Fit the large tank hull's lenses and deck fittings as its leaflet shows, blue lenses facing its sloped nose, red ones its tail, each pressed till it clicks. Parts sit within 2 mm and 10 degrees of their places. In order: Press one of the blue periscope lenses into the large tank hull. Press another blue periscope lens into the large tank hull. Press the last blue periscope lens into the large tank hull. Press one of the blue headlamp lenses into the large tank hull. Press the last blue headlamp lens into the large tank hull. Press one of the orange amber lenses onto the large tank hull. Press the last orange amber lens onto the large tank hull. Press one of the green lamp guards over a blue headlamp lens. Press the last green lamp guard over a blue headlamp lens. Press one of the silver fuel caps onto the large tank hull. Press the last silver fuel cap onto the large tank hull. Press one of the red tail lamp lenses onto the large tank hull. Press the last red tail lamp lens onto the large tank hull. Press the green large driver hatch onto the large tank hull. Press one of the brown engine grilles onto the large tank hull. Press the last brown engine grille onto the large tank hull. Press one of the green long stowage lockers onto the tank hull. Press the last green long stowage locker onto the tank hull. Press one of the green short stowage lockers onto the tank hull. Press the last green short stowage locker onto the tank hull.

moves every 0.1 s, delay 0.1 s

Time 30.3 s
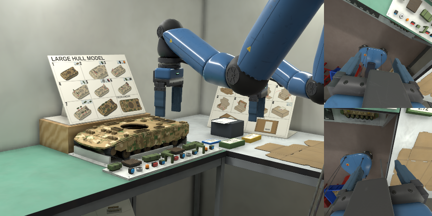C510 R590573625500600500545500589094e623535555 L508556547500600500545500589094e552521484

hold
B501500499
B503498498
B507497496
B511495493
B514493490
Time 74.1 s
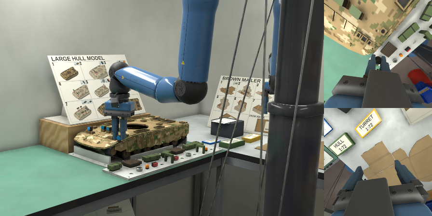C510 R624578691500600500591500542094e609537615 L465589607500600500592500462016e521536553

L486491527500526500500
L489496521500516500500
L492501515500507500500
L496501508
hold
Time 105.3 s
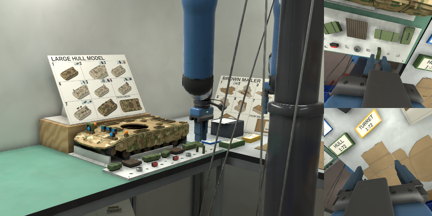C510 R624578691500600500591500542094e609537615 L542601650500600500567500575022e531533572

hold
L500506501
L501513501
L501514500
L500511500
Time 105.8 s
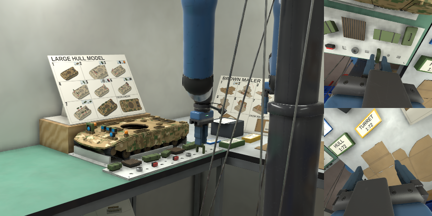C510 R624578691500600500591500542094e609537615 L542606650500600500567500575022e531533573

L499506500
L500502500500501500478
L500501500
L500500499500500500500
hold
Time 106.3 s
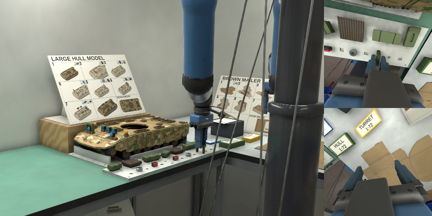C510 R624578691500600500591500542094e609537615 L542608650500600500567500574011e531533573

L500500500
hold
L500498500
L497489499
L492479497
L478474491
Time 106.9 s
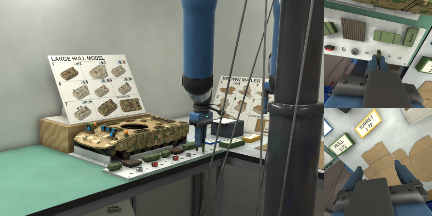C510 R624578691500600500591500542094e609537615 L541604650500600500567500574011e531533572

L463473486
L455477482
L451480481
L450481481
L450482481
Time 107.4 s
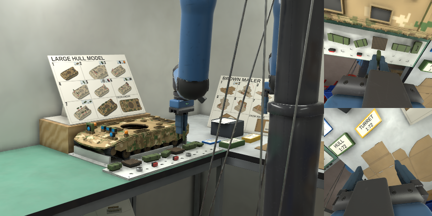C510 R624578691500600500591500542094e609537615 L519591642501600501567499574011e526535563

L450484481
L450485482
L449485481
L449485480
L449486481
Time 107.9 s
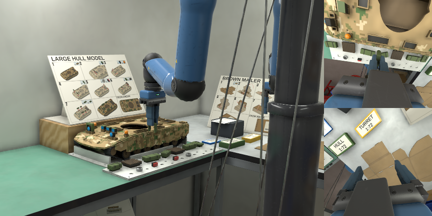C510 R624578691500600500591500542094e609537615 L491582631501600501567499574011e522536558

L449488481
L448490481
L450493482
L460501485
L471510489
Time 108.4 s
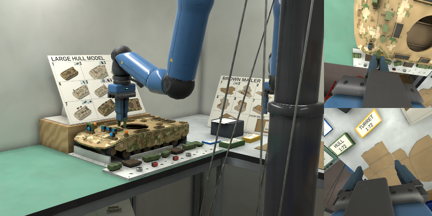C510 R624578691500600500591500542094e609537615 L463577620501600500567499574011e514534561

L484514494
L495513498
L500508499
L501503500
L500500500500499500500
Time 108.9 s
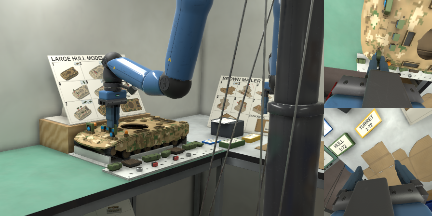C510 R624578691500600500591500542094e609537615 L459583619500600500567500574011e513534561

hold
hold
L500503500
L500507500
L500508500
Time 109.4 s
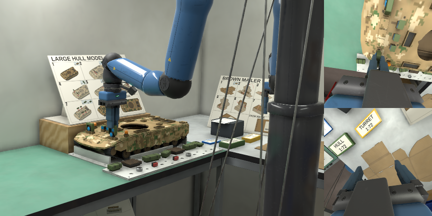C510 R624578691500600500591500542094e609537615 L458584619500600500566500575011e513534561

L500508500
L500510500
L500512500
L500511500
hold
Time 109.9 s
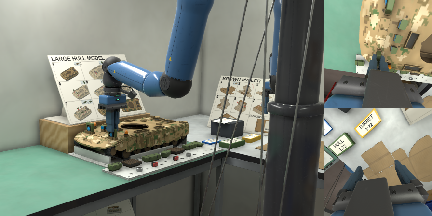C510 R625578691500600500591500542094e609536615 L458587619500600500566500575011e513534562

hold
hold
L500508500
L500504500
L500501500
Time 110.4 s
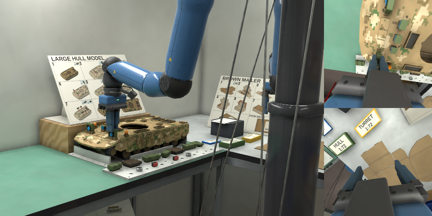C510 R624578691500600500591500542094e609537614 L458587619500600500566500575011e513534561

L500499500
L500498500
hold
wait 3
L500500500
L500501500500501500511
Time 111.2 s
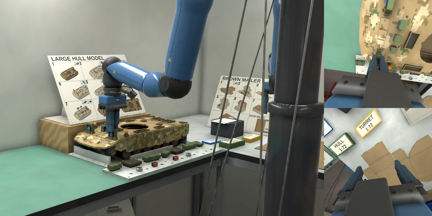C510 R624578691500600500591500542094e609537615 L458587619500600500566500575011e513534561

hold
L500502500500500500500
hold
hold
hold
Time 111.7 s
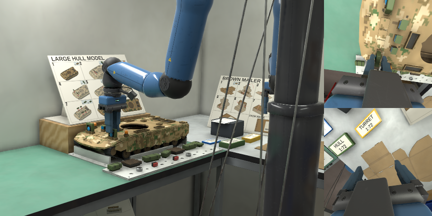C510 R624578691500600500591500542094e609537615 L458587619500600500567500575022e513534561

hold
L500490500
L500482500
L500483500
L501487499
L500492500
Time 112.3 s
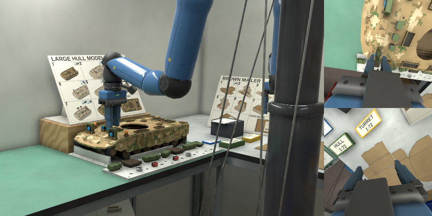C510 R624578691500600500591500542094e609537615 L458581619500600500567500575022e513534562

L500498500
hold
hold
B501500505
B504500518
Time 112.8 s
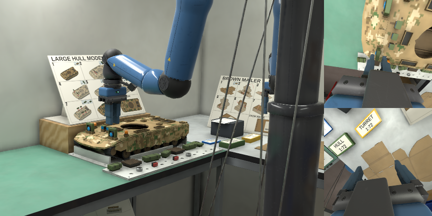C510 R624578691500600500591500542094e609537615 L458580619500600500567500575022e513534562

B508501534
B511501548
B513501558
B514501560
B513501555
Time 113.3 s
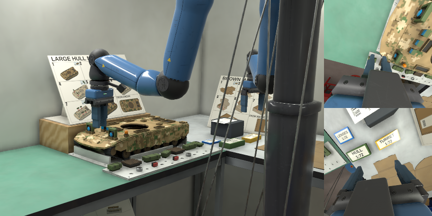C510 R598578700500600500582500557094e599537621 L447580601500600500553500585022e511534555

B510501545
B506500530
hold
hold
hold
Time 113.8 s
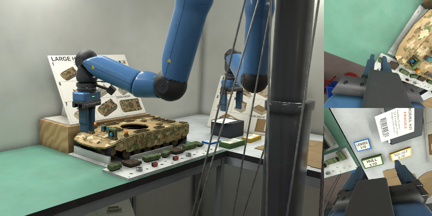C510 R580578704500600500575500566094e588537627 L441580588500600500543500590022e510534549

hold
hold
hold
hold
hold
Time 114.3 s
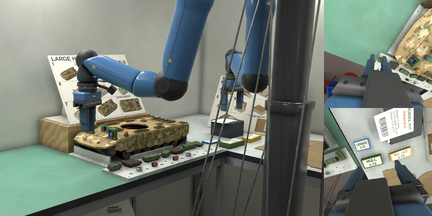C510 R580578704500600500575500566094e588537627 L441580588500600500543500590022e510534549

hold
R494490494500500500460 L502498489
R485482487500500500460 L503497475
R471485475500500500460 L504497460500499500500
R460493464500499500500 L505496450500498500500
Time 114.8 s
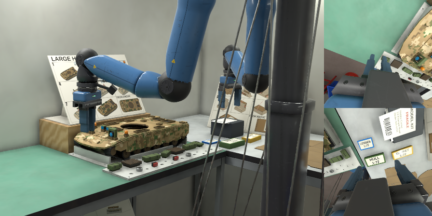C510 R575573700500600500575500566091e588537625 L442579581500600500543500590022e512535547

R456500458500499501460 L506495446500497500500
R456505457500499501462 L506494445500496500500
R457509458499498501500 L506494445499496500500
R458512458499498501500 L506495446499497500500
R458513457 L506496446499497500500
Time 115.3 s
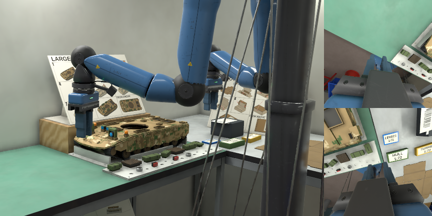C510 R549576675501600500573499568031e598535615 L446576548500600501537499593022e523536539

R458512456500498501500 L506496445499496500500
R459512455 L506497445499496500500
R460512454499498501500 L506499445499497500500
R461512453 L505501451499498500500
R461513452499499501500 L504504460
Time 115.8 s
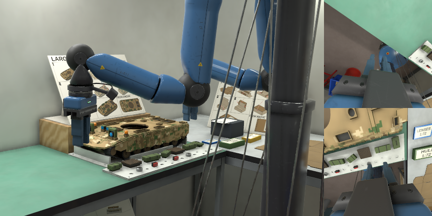C510 R527582649501600501571499570031e601535623 L449575518500600501531499595022e524537537

R462513452499498501500 L502507473499499500500
R463512452499498501500 L501508485
R464512451499498501500 L500505493
R465512450
R466512449499499501500
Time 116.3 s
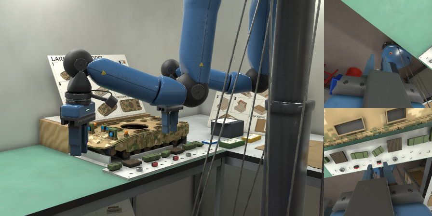C510 R507589622501600501569499573031e586537628 L450578510500600500530500595022e523536537

R467513449499498501500
R468514449
R469515449499499501500
R472516453
R477516460
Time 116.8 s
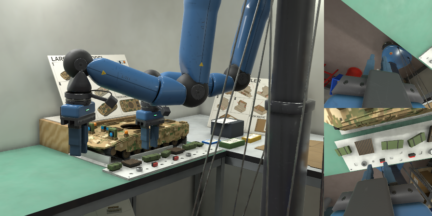C510 R492597597500600501567499574031e570535623 L450578510500600500530500595022e523536537

R484515473
R491512485
R497507494
hold
R500500500
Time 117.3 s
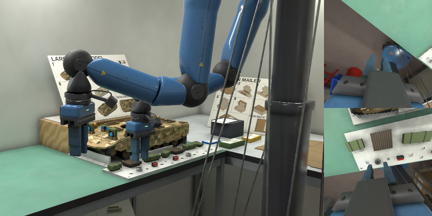C510 R486603587500600500567500574031e559531616 L450578510500600500530500595022e523536537

hold
hold
hold
R499510501
R498520501
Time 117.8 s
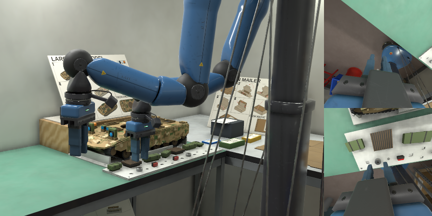C510 R486604586499600500567500574031e559531616 L450578510500600500530500595022e523536537

R499519500
R500514500
R500509500500499500500
R500504500500499500468
R500501500500500500500
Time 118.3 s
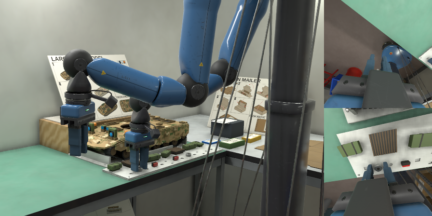C510 R485612587500600500566500575031e556530615 L450578510500600500530500595022e523536537

hold
hold
hold
hold
R501498500
R501486501
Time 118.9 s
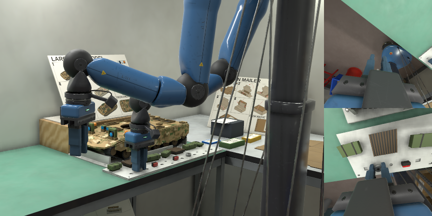C510 R485612587500600500566500575020e556530615 L450578510500600500530500595022e523536537

R500473505
R499462517
R500458532
R499463545
R499472553
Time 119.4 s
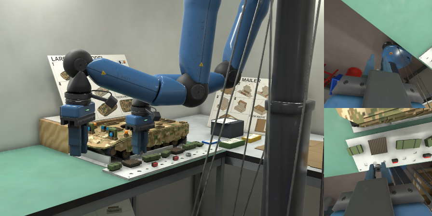C510 R485594597499600500566501575020e562533621 L450578510500600500530500595022e523536537

R499479558
R499485560
R498489560
R499491561
R499491562
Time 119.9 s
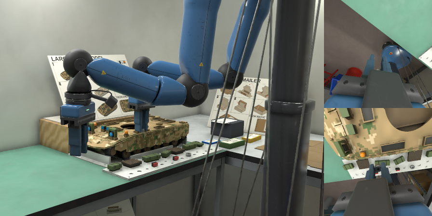C510 R484585629499600499566501575020e564533629 L450578510500600500530500595022e523536537

R499492562
R498493562
R498494562
R499495562
R499497561
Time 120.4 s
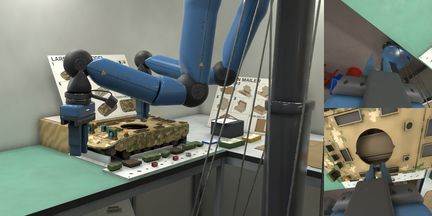C510 R483581663500600499566501575020e558531639 L450578510500600500530500595022e523536537

R499500556
R499504548
R499508533
R500510518
R500507507
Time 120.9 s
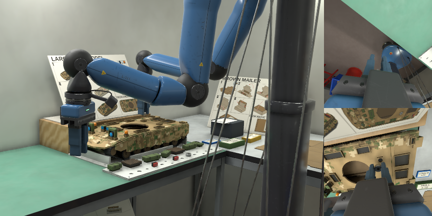C510 R483583687500600499566500575020e553527648 L450578510500600500530500595022e523536537

hold
hold
hold
R500503500
R501506501
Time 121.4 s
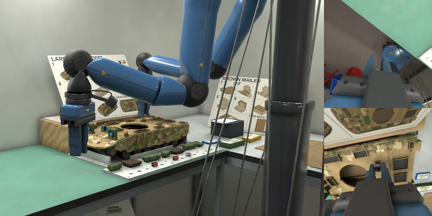C510 R483585688500600500566500575020e552527648 L450578510500600500530500595022e523536537

R501507501
R500508500
R500509499
R500510499
R500508500
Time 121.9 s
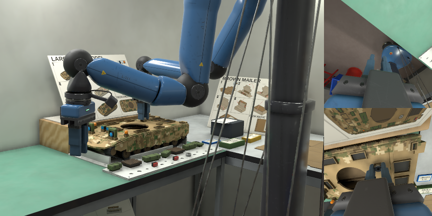C510 R483588689500600500567500575020e552527648 L450578510500600500530500595022e523536537

hold
hold
hold
R500506500
R500504500
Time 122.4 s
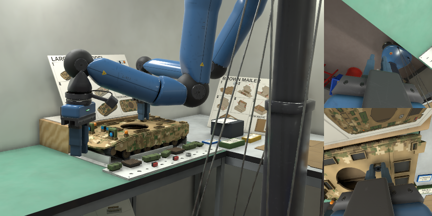C510 R483588689500600501566500575020e552527649 L450578510500600500530500595022e524536537

R500502500
R500499500
hold
hold
hold
